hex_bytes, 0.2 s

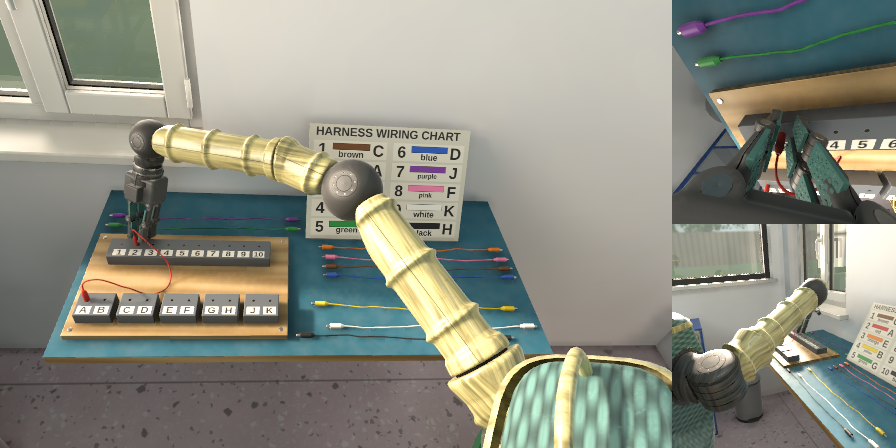R -384 859 828, -16 94 -31, 92 2 -39, 18. Base. Camera 931, 7 69 72, 100 -10 0

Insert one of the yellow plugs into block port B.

7FF8077A5800800800D7A800800800
